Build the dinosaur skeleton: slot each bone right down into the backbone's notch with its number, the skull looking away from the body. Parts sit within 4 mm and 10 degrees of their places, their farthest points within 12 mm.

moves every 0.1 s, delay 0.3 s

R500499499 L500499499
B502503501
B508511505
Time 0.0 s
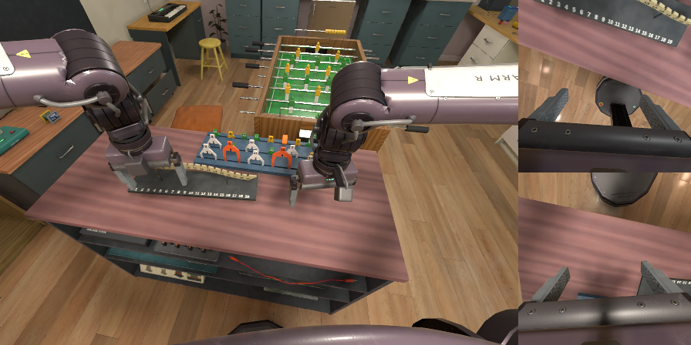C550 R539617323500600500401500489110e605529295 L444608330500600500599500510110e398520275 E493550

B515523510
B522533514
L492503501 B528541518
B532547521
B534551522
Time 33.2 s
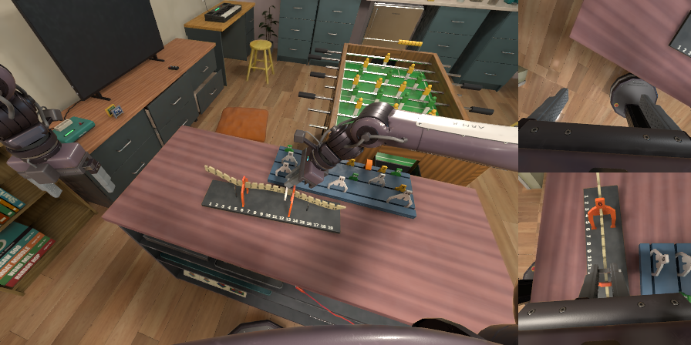C550 R526634351448585512523500597017e615552292 L402608326500600500599500510110e383526255 E493550

R500506499
R501506499
R501506499
R502506499
R502504499
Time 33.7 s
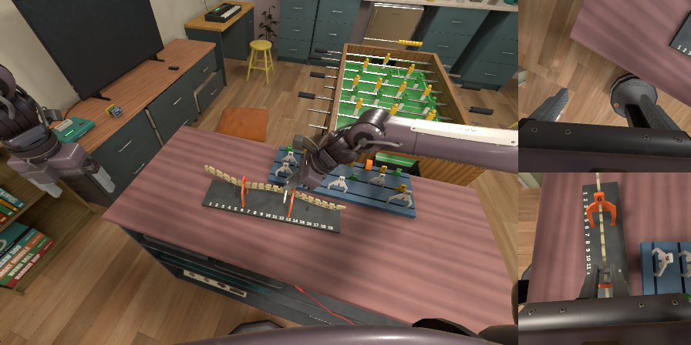C550 R526638351448584512523500597017e614553293 L402608326500600500599500510110e383526255 E493550

hold
hold
R501503499500500499511
R501501499500501499515
hold
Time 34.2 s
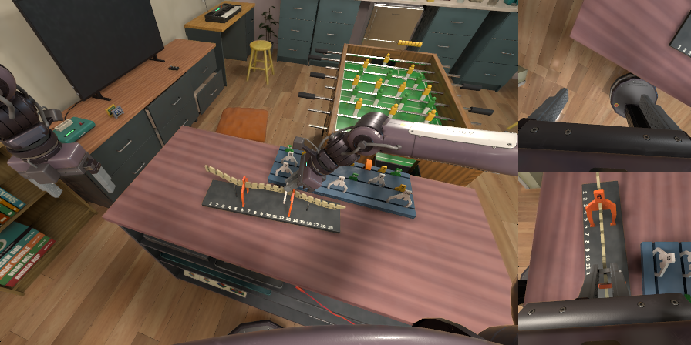C550 R526639351447584512523500597017e614553293 L402608326500600500599500510110e383526256 E493550

hold
hold
R500497499
R500493499
R500489499
R502487499500503500500
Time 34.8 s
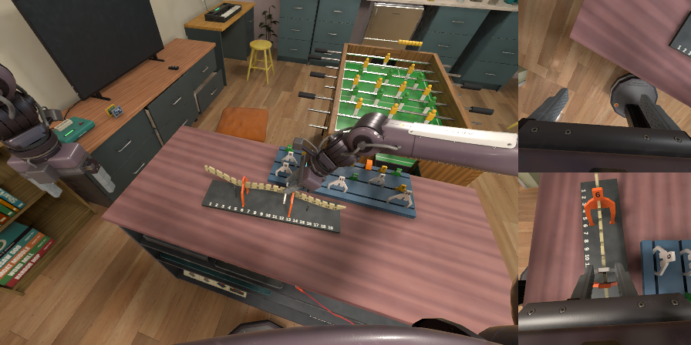C550 R526640351448585512524500597032e614553293 L402608326500600500599500510110e382526255 E493550

R505487500500507500500
R510491501500512500500
R514496502500516500500
R518499502500518500500
R520500503500518500500
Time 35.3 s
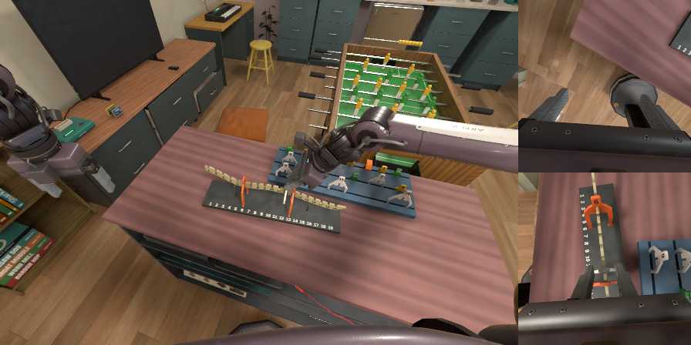C550 R527634351449585515528500596032e615552291 L402608326500600500599500510110e383526255 E493550

R520500503500518500500
R519499503500518500500
R519499503500518500500
R520500503501518500500
R520500502501518500500
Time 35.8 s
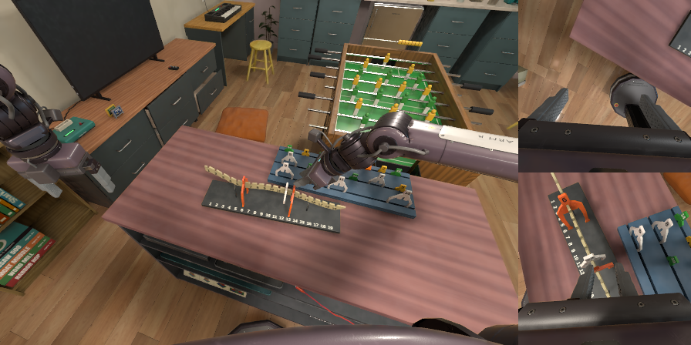C550 R536633353457585531558500581032e621553284 L402608326500600500599500510110e382526255 E493550

R520499502500518500500
R520499503500518500500
R519499503500518499500e500498501
R519500503500518499500e498496502
R520499503500518500500
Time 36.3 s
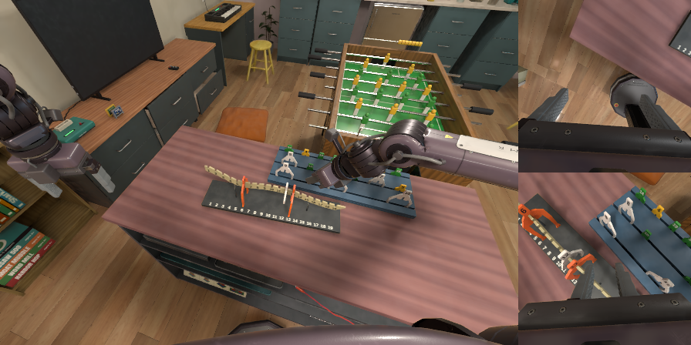C550 R547633355470584544583500556032e625554278 L402608326500600500599500510110e382526255 E493550

R520500502500518500500
R520500502500518500500
R519499502500517500500
R520499503500518500500
R520500503500518500500
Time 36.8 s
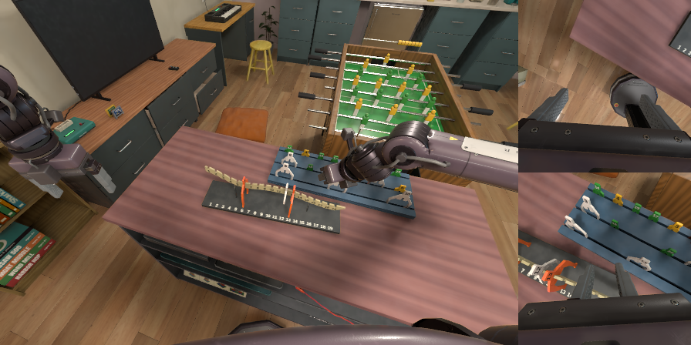C550 R558634357487585552597500525032e625554277 L402609326500600500599500510110e382527255 E493550

R519502502500518499500
R518505502500518499500
R516507502500517500500
R511506501500514500500
R507504500500510500500
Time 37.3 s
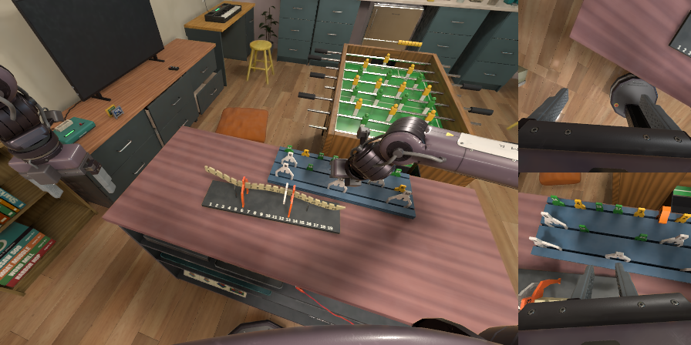C550 R569635359505585553600500490032e624554279 L402609326500600500599500510110e382527255 E493550

R503502499500505500500
hold
hold
R502506503e497500505
R503514507e496501508
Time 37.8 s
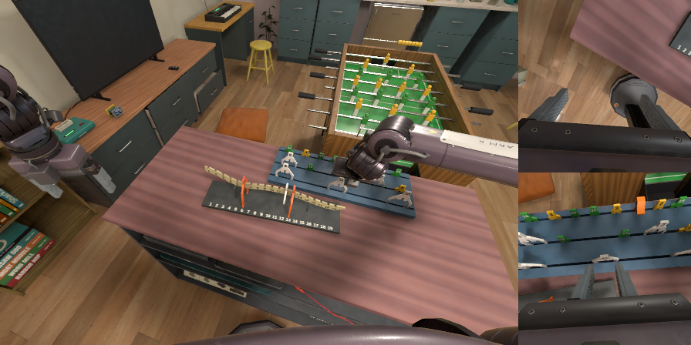C550 R574638360517585550595500468032e621555283 L402609326500600500599500510110e382527255 E493550

R504519511
R505523513
R504521511
R503516508500500500468
R503510505
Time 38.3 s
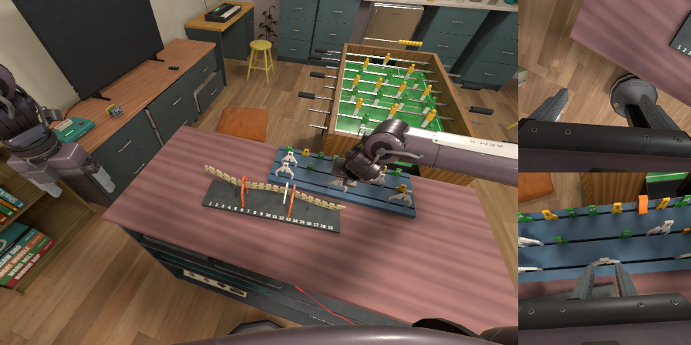C550 R575642363517585550595500468032e620555286 L402608326500600500599500510110e382526255 E493550

R501505502
R500501500
hold
hold
hold
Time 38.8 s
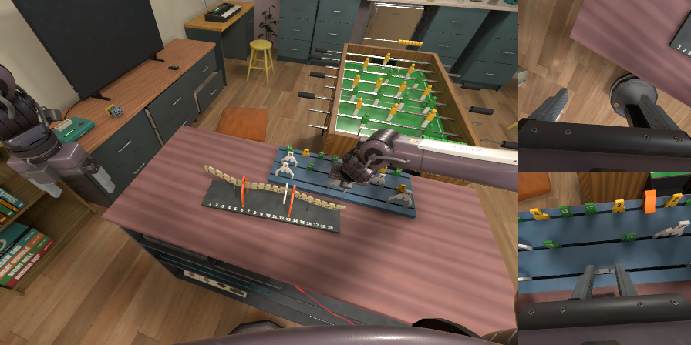C550 R577651368517585550595500468028e617558288 L402608326500600500599500510110e382526255 E493550

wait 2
R501493499
R501485499
R499473499500499500500
R497463498500497500500
R493457497500492500500
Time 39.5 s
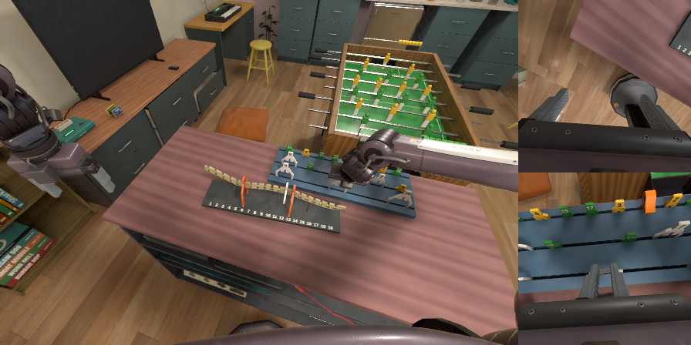C550 R577650368517585550595500468017e618558288 L402608326500600500599500510110e382526255 E493550

R488455496500486500500
R483456494500483500500e506486490
R479458493500482500500e504485492
R477465493500481500500e503491494
R476475492500481500500
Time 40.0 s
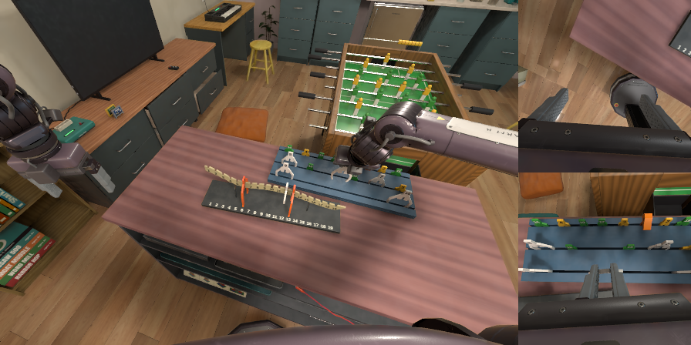C550 R574630367511585552598500480017e622553283 L402608326500600500599500510110e382526255 E493550

R476486493500481500500
R476494493500481500500
R477498492500482501500
R477500492500482501500
R477500492500481500500
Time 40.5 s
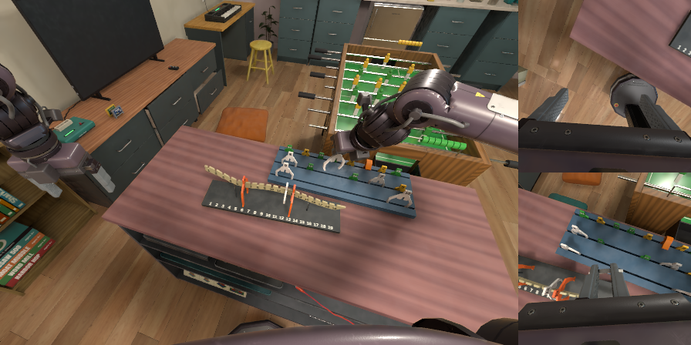C550 R561614364492585552599499516017e624548279 L402608326500600500599500510110e383526255 E493550

R476499492500481500500
R476499492500481500500
R476499492500481500500
R477500492500482501500
R477500491500482501500e492495510
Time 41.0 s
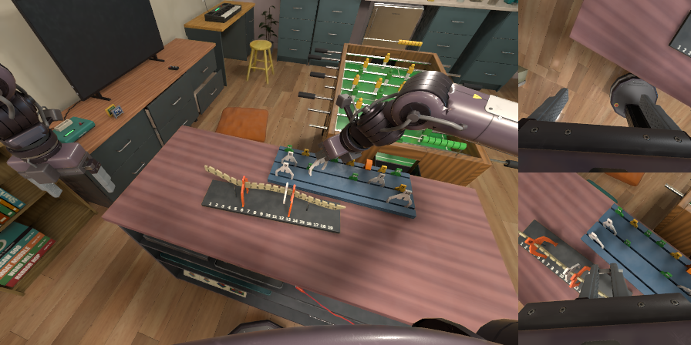C550 R548614360474585546587499550017e623549280 L402608326500600500599500510110e382526255 E493550

R477499491500481500500e491495512
R477498492500481500500e489497514
R477500492500481500500
R477499492500482500500
R478499492500482500500
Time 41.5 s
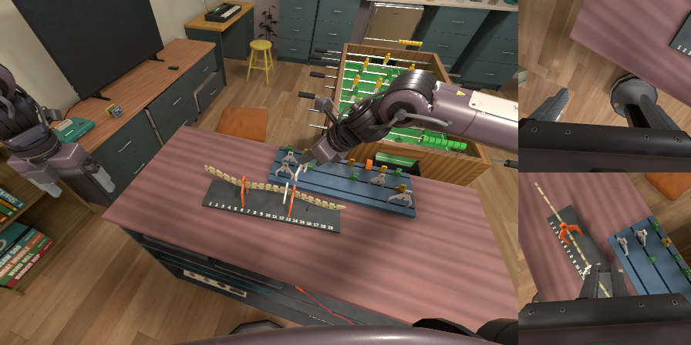C550 R535614356459585534563500577017e620547284 L402608326500600500599500510110e382526255 E493550

R482499493500482501500
R487499494500485501500
R493499496500490500500
R497500498500495500500
hold
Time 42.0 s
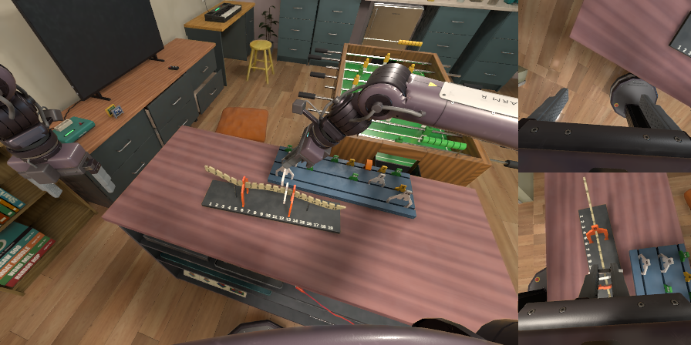C550 R523614352450585517532500595017e615546291 L402608326500600500599500510110e383526255 E493550

hold
hold
R502506499
R502514499
R501525500
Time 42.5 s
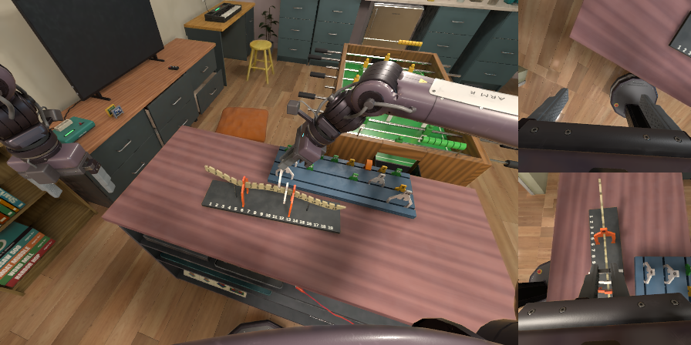C550 R520614352448585512523500597017e613546293 L402608326500600500599500510110e383526255 E493550

R501532500
R501531499501500500500
R501525498
R501518498
R500513498e495501504
